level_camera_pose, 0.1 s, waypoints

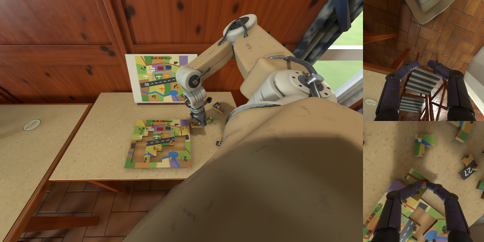R 100 530 404, 21 96 18, 61 2 -79, 7, tips 0 -12 146, 0 12 146. L -438 466 -200, 0 100 0, 37 0 -93, 18, tips 0 17 146, 0 -17 146. Base. Head -51 52. Camera 613, 0 79 61, 100 0 0
R525632351521596518561502421007t500500500i500500500 L391616200500600500537500407018t500500500i500500500 B500500500 E500500

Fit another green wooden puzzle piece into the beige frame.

R516632340520596518565500424000t500509496i500485494 Li500499500 B500500501 E505500
